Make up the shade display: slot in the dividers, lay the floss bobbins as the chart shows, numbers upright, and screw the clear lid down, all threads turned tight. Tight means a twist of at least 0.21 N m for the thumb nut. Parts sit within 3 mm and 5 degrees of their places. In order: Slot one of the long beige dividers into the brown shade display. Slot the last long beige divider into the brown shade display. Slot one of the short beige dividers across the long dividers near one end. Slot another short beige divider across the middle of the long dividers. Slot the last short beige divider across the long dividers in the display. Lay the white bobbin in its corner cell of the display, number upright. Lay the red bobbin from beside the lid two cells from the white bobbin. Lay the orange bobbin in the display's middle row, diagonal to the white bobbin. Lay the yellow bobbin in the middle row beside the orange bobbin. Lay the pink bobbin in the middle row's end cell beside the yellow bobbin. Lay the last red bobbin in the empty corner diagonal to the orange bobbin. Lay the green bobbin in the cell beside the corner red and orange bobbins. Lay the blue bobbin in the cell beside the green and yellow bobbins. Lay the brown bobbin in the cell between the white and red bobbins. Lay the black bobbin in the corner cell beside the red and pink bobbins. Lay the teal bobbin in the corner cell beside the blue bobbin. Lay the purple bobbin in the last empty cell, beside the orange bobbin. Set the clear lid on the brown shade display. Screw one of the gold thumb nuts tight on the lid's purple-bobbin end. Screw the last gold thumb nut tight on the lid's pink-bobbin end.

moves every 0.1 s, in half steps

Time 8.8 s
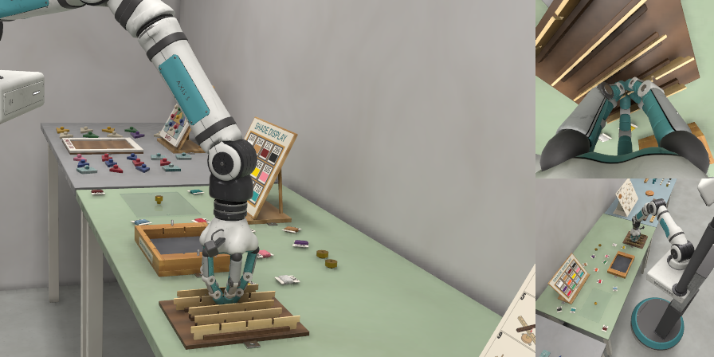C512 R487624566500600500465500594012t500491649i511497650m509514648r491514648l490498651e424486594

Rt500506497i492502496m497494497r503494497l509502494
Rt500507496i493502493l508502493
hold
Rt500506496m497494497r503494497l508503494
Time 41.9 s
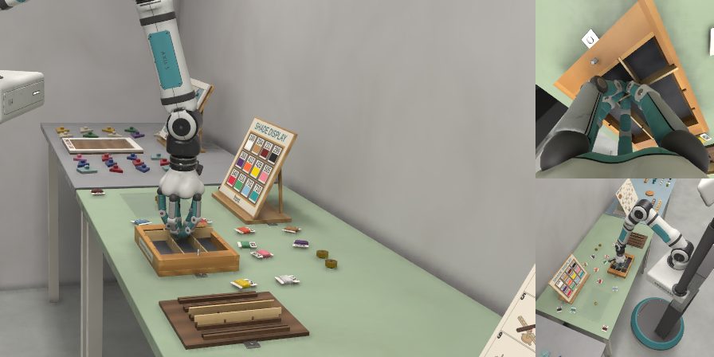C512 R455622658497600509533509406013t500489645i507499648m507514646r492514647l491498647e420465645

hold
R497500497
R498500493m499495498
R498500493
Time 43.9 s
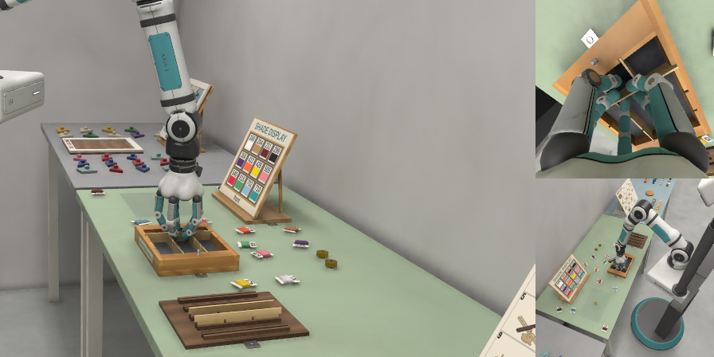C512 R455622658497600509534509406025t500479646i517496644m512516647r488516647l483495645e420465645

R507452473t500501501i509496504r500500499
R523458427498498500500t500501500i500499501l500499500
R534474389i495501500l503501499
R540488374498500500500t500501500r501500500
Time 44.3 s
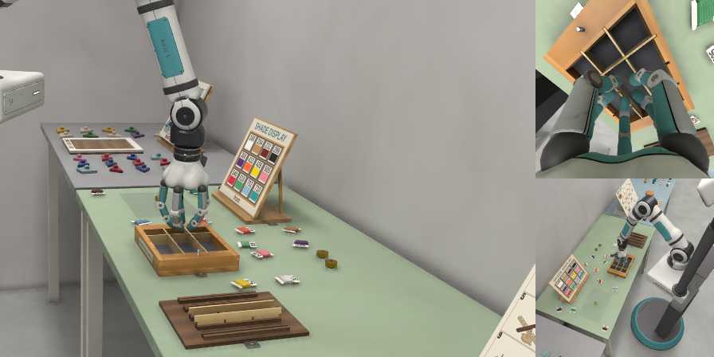C512 R460614645498600508535509407023t500480646i522493647m511515646r488516646l479493647e418460636

R541496372496500499500
R540500374494500499500t500501500i497500499
R540498374t500501500l501501500
R540498374494500499500
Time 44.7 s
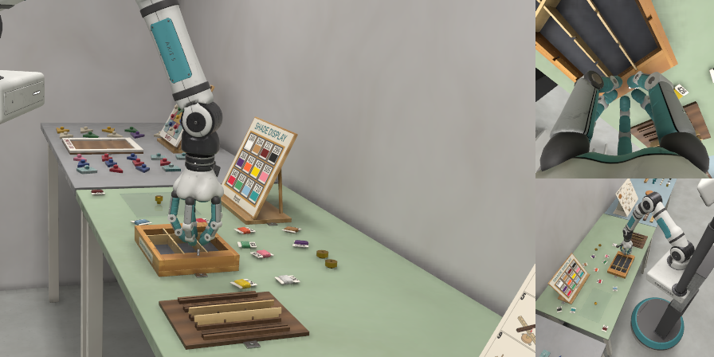C512 R469614618498600506534507406022t500481646i518494647m511515646r489516646l481494647e420463620

R538498374
R540498376495498497500
R540498374
R540500374494500499500
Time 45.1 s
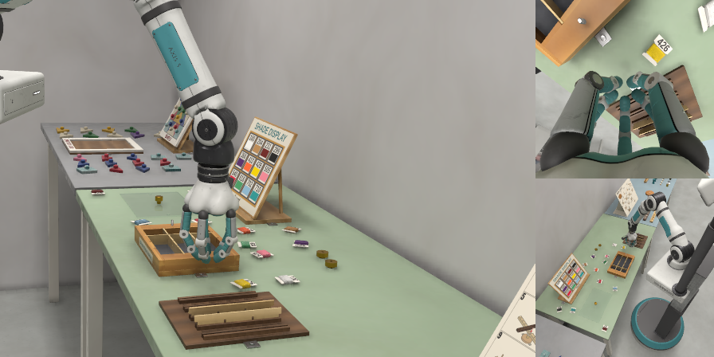C512 R478614590499600503535503407022t500481646i518494646m511515646r489516646l482494647e421469606

R540500376
R541500380496500499500
R535504395
R524512423496500499500
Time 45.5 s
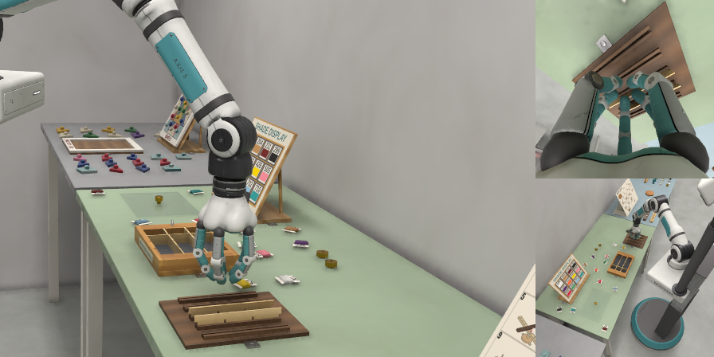C512 R486615565499600502535502406022t500481646i518494646m511515646r489516646l482494647e421480594

R513512456
R504506484
hold
hold
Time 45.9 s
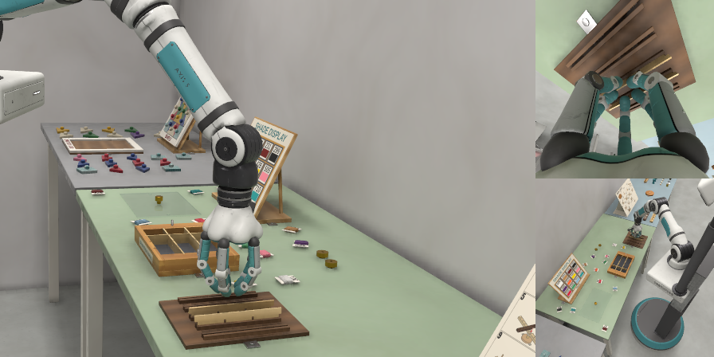C512 R488617559500600500535500406022t500481646i518494646m511515646r489516646l482494647e422484592

hold
hold
hold
R497498503
hold
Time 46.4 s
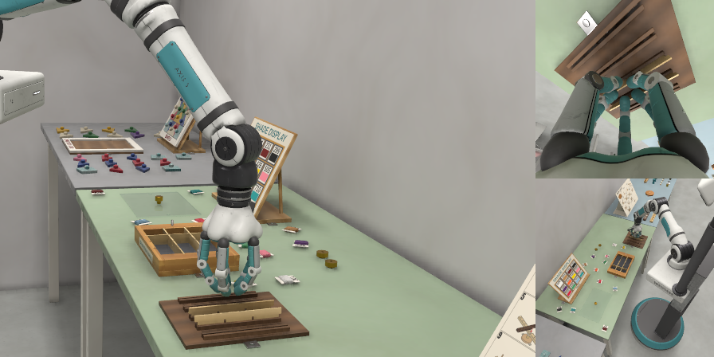C512 R488617559500600500535500406022t500481646i518494646m511515646r489516646l482494647e422484592

hold
hold
R502516500t500497500i503499500m502503500r498503500l497499500
R506532500
R504536501t500497500
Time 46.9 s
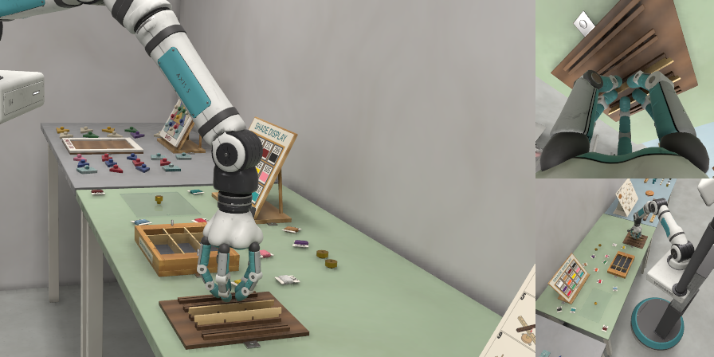C512 R489619559500600500535500406025t500480646i519494646m512516646r488517646l481494647e423487592

R500526500
R498516500
R498508500i501500500
R498504501
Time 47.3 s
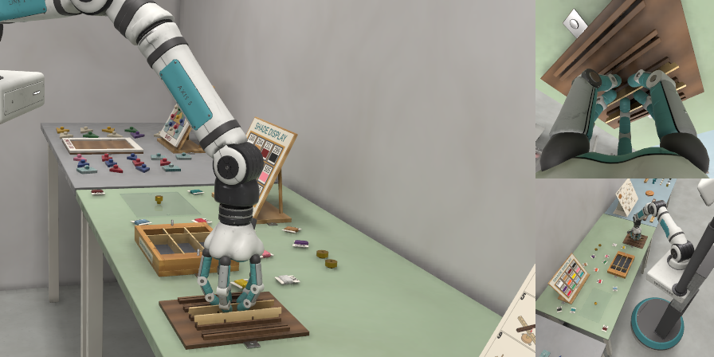C512 R489625559500600500535500406029t500478646i521493646m513518646r487518646l479493647e424491591

hold
hold
hold
Rt500503500i497501500m498498500r501497500l504501500
Rt500505500i496501500m497496500r502496500l505501500
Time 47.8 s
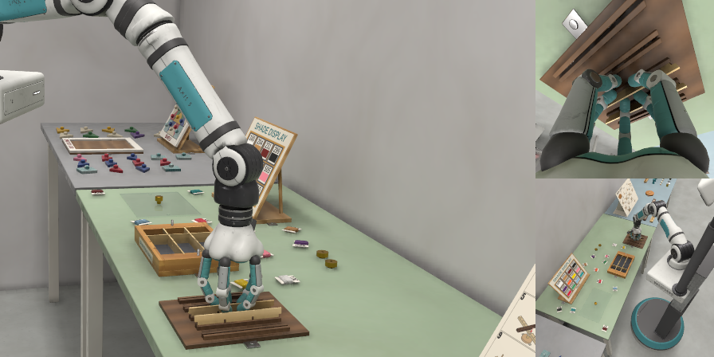C512 R489625559500600500535500406027t500479647i520493646m513517647r487517646l480494647e424491591

Rl505501500
Rt500505500i496502500m497496500r503496500l506502500
Rt500505500i496502500m497496500r503496500l506502500
Rt500505500i496502500m497496500r503496500l506502499
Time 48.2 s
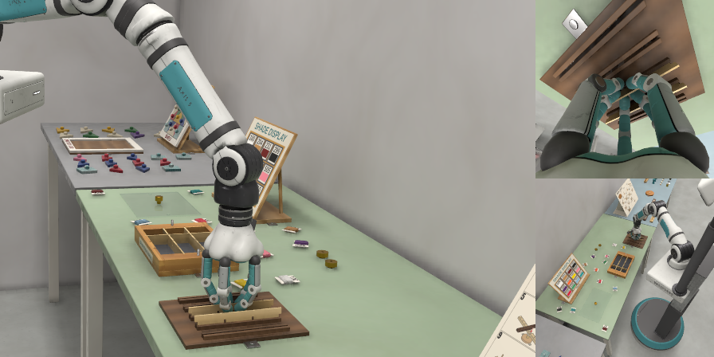C512 R489625559500600500535500406015t500485647i516495647m510513647r490513647l487495647e424491591

Rt500505500i495501500m497496500r503496500l506502499
Rt500505500i495502500m500499500r500499500l506502500
Rt500505499i495502499m500500499r500500499l506502499
Rt500506499i494502499l508503501
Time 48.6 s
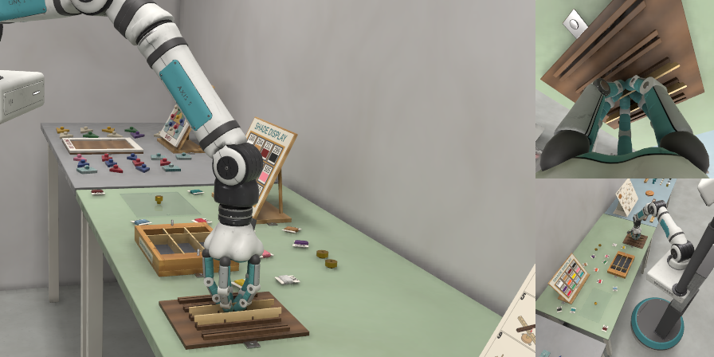C512 R489625559500600500535500406012t500489647i512496647m509513647r491513647l490497648e424491591

Rt500506499i494502499
Rt500506499i494502499
Ri492503501
Rt500505497i492502498m497495498r502496498l509503496
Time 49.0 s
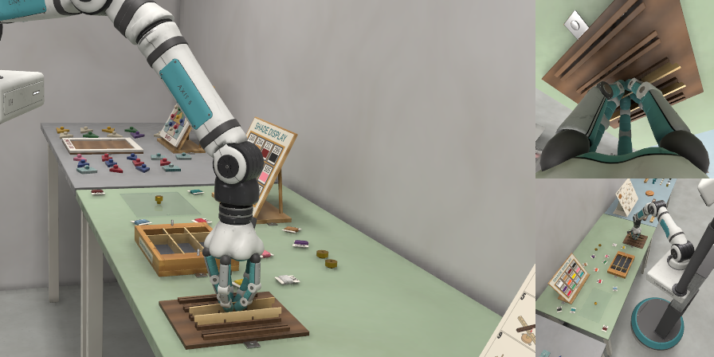C512 R489624559500600500535500406013t500490649i510497651m509514647r491514647l492498651e424491591

Rt500506496i492502494m497494497r503494497l510503495
hold
Ri494501494l509503495
Rt500505496l508504495
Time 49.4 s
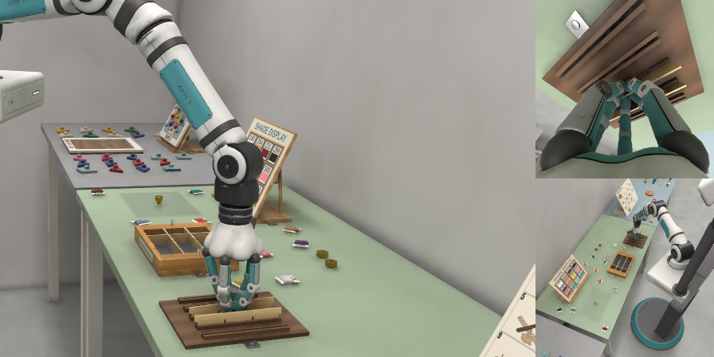C512 R489625559499600500535500406011t500490648i510497648m508513647r492513647l492498651e424491591

Ri494502496
R500488500
R500462500l508504496
R491438518t500504497
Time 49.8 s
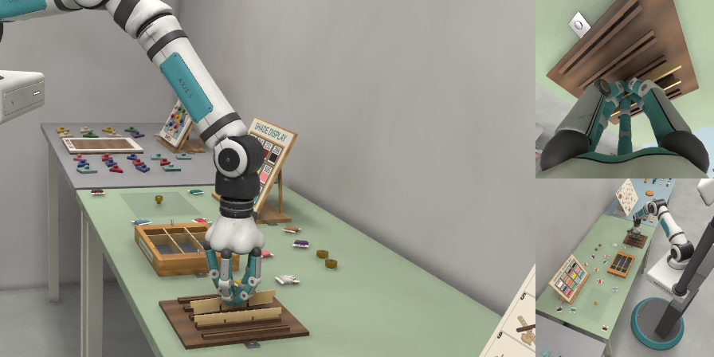C512 R489620559500600500535500406011t500490647i510497647m508513647r492513646l492498650e423488592

R478428552i495502497
R468442585l507504496
R461468606502500500500
R458490615
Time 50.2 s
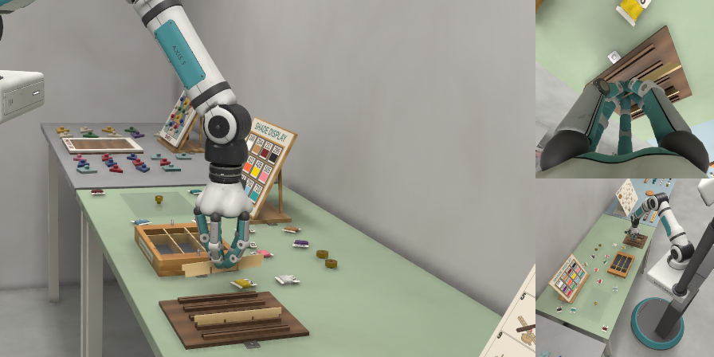C512 R483610578500600500535500406011t500490646i510497647m508513647r492513646l492499650e420472600

R458498617
R456498617502500500500
R456498617
R456498615504500501500l506505497
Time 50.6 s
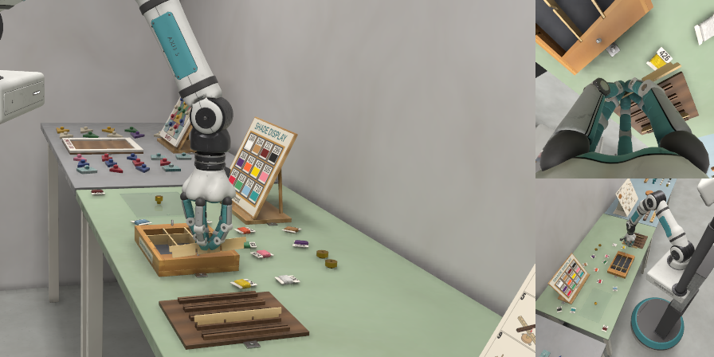C512 R474610604500600501535501406011t500490646i510497647m508513647r492513646l492499650e419463613

R456498615t500504498
R456498615
R458498615502500500500i496503497l506505496
R458502615
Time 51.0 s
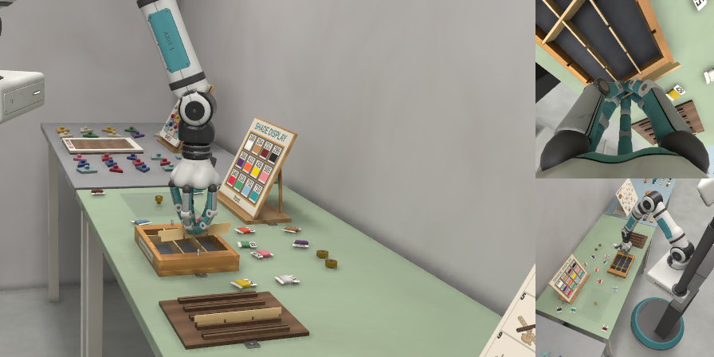C512 R465610629500600502535502406011t500490646i510497647m508513647r492513646l492499650e417458627

R458504615
R464514594504500501500t500503498
R475528558t500503497
R487530526502500500500
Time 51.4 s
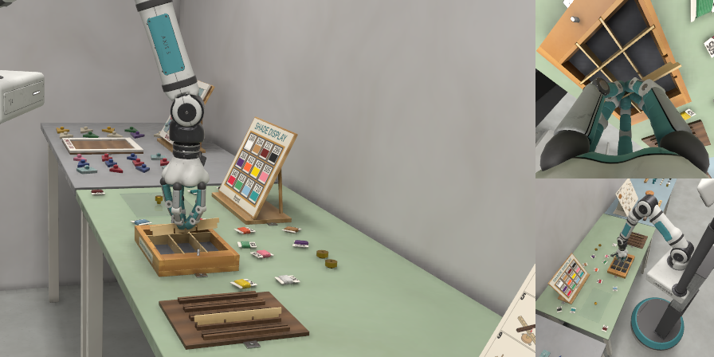C512 R458615647499600503535503406011t500490646i510497647m508513647r492513646l492499650e417459638

R496516507
Rt500503498
hold
hold
hold
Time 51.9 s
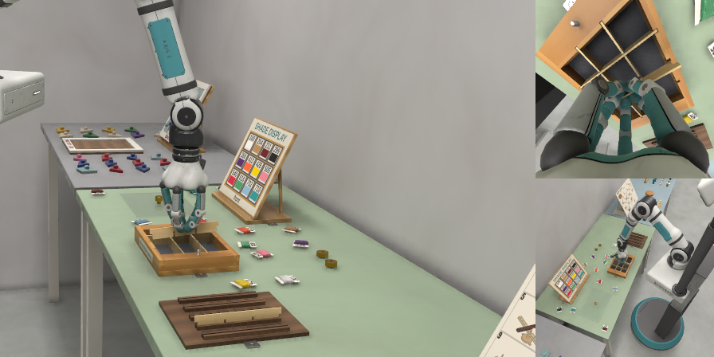C512 R458616647499600503535503406011t500490646i510497647m508513647r492513646l492499650e418460639

hold
R499498496
R498498493l505506497
hold
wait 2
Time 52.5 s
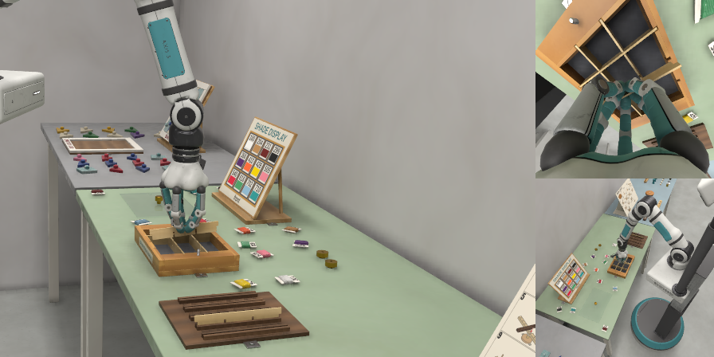C512 R458616647499600503535503406011t500490645i510497647m508513647r492513646l492499650e418460639

hold
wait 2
R499504496504500507500
R500508492508500510500
R500510494506500508500
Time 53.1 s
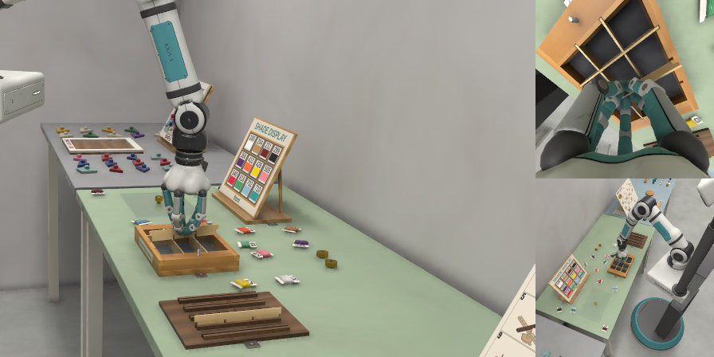C512 R459617646494600506535508407011t500490645i510497647m508513647r492513646l492499650e419462637

R499508498
R500506500502500500500
R500504500
R499506498501500496500
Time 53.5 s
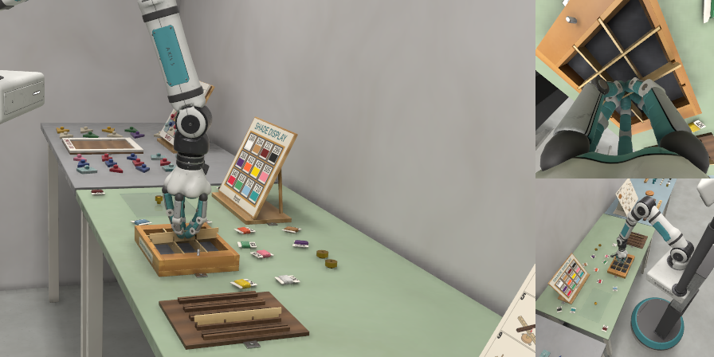C512 R459619646493599507535509407011t500490645i510497647m508513647r492513646l492499650e421464637

R499510498501500494500
R499512498i497503498
R499510498
R498506501
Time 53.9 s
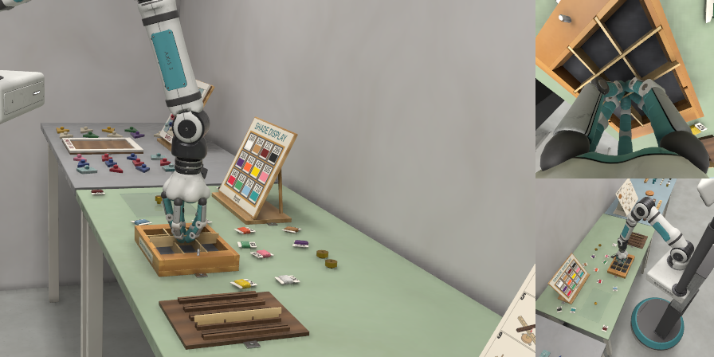C512 R459621646496600508535509407011t500490645i510497647m508513647r492513646l492499650e421465637

R497502503
R495502505r501495498
R495500505
R496500501i496503497
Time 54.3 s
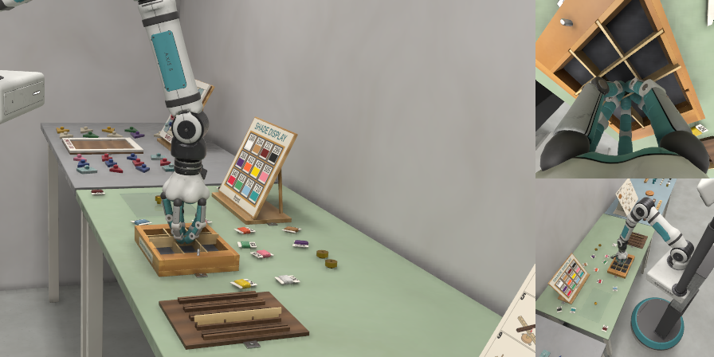C512 R459622647496600508535509407012t500490645i510498647m508514647r492514647l492499650e422465638

R495500497t500502498
R496500493
R500498494
R499500496
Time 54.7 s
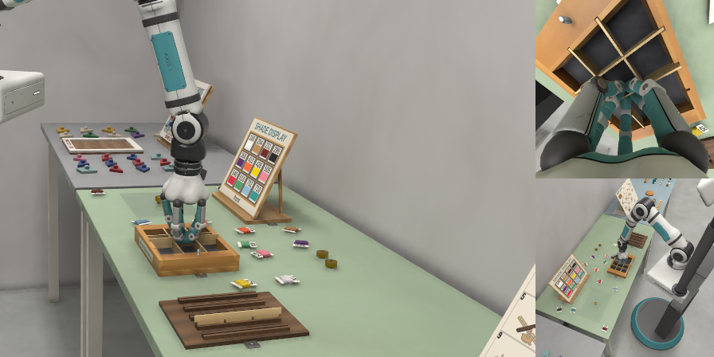C512 R458622647496600508535509407012t500489645i510498646m508514647r493514647l492499650e422466637

R498504500
R498504500
R498504500
hold
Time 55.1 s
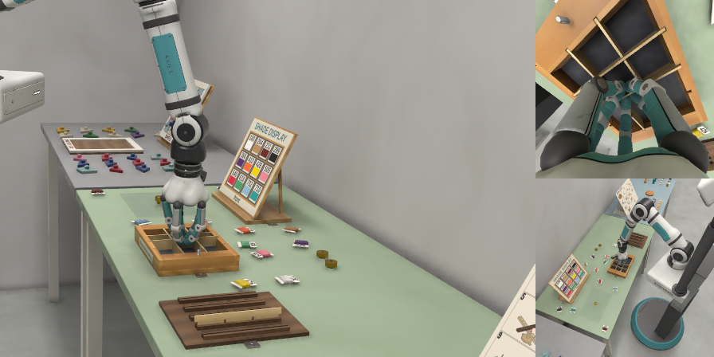C512 R458623647496600508535509407012t500489645i510498646m508514647r493514647l492499650e422467637

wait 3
Ri496502498
Rt500500499i498501498m499496498r500496498l501505498
Rt500494500i504500500m501499499r498499499l493502499
Rt500489501i509498501m503501500r497501500l486500499
Rt500489501i510498501m503502500r497502500l484499499
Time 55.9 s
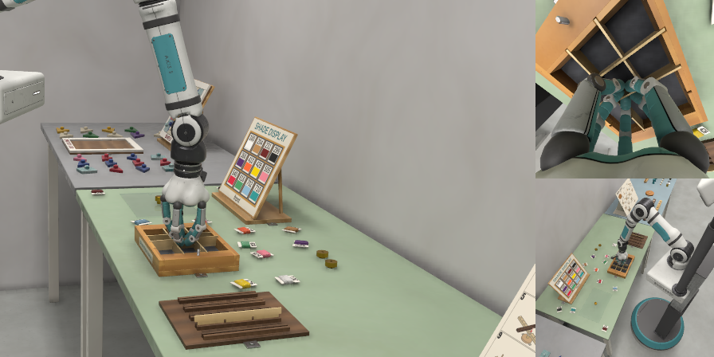C512 R459623647496600508535509407017t500484645i513497646m509514647r491514646l490498648e422467637

Rt500494501i508497501m503501500r497501501l486498498
R497498497i508497501m503501500r497501500l487497499
R497480497t500501500i507497502m501500500r499500500l488496501
R498458493i506497502l490495503
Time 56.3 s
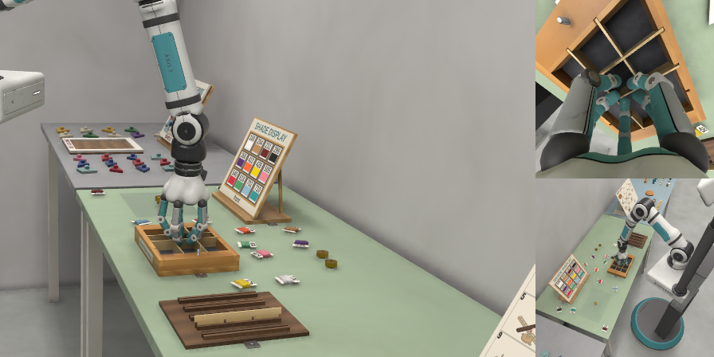C512 R459622647496600508535509407025t500478646i519494646m512516647r488516647l481496644e422465637

R510454459i502499501l496497503
R528464414500500498500t500501501i498500500l503500502
R538480384499500498500i497501500l505502501
R542492375496500499500t500501501
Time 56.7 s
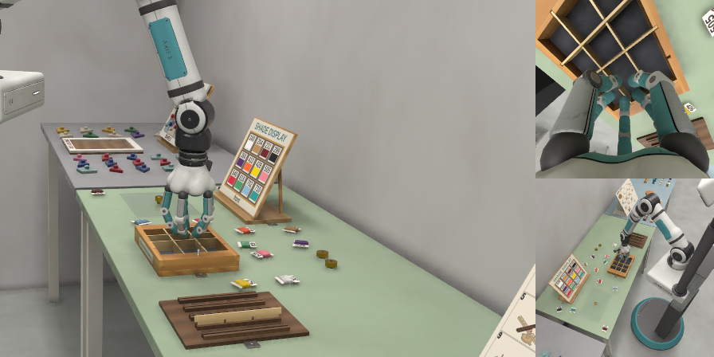C512 R464614632497600508535508407024t500479646i520494647m512516647r488516647l478494647e419461627

R542498376496500499500t500501500
R542498376496500499500t500502500l502500499
R540498376495500497500t500501500
R540498376495500497500
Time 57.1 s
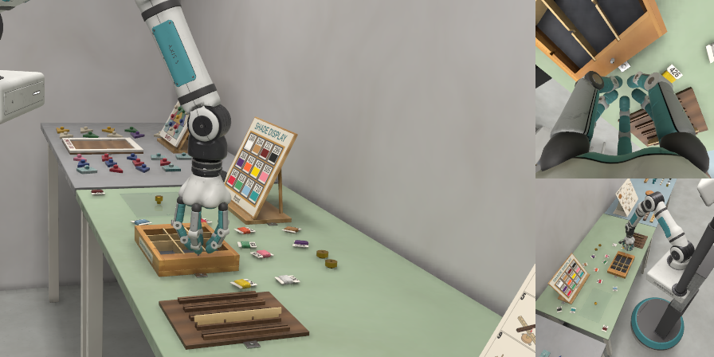C512 R473614605498600505535506407023t500481647i518494647m512516647r488516647l481495647e420466613

R542498376
R542500376496500499500
R542500376494500499500
R541498378495500497500
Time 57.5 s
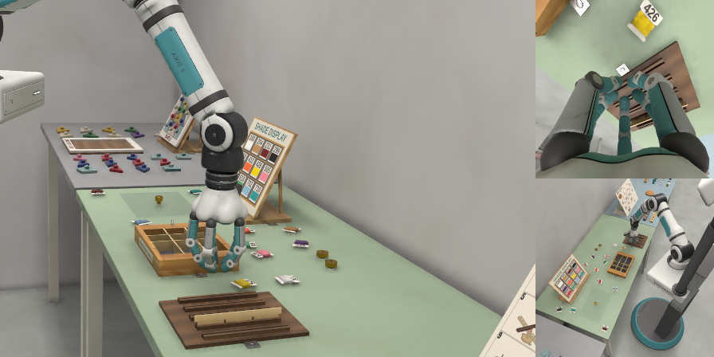C512 R482614578498600503535503406023t500481647i518494647m512516647r488516647l482494646e421474600

R541498380495500497500
R538502382
R530508405
R521514435
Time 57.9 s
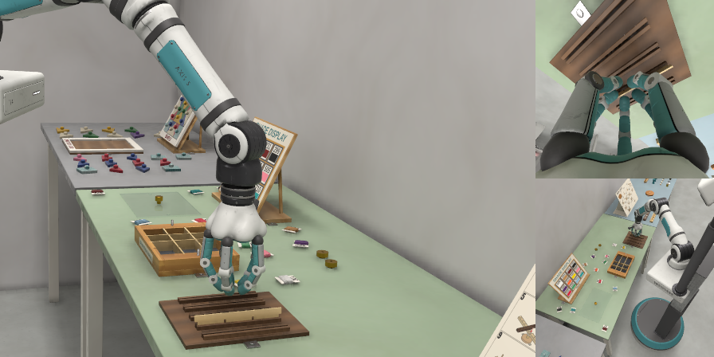C512 R490615553499600501535501406023t500481647i518494647m512516647r488516647l482494646e422487589

R510510468
hold
hold
R498496501498500500500
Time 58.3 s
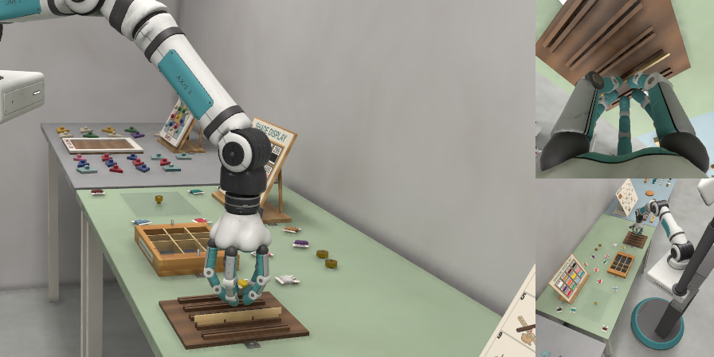C512 R492617549500600501535501406023t500481647i518494647m512516647r488516647l482494646e422491587

hold
R500500502t500499500i501500500m500501500r500501500l499499500
R500514506t500497500i503499500m502503500r498503500l497499500
R499530510t500497500
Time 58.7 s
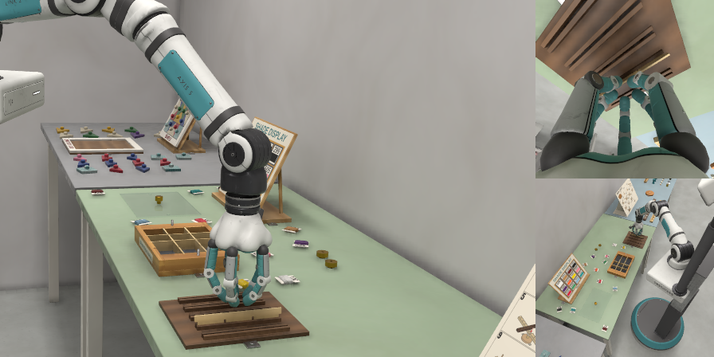C512 R492618549500600500535500406024t500480647i519494647m512516647r488516647l481494646e422492588

R498534510
R499530506
R500518502
R498510501
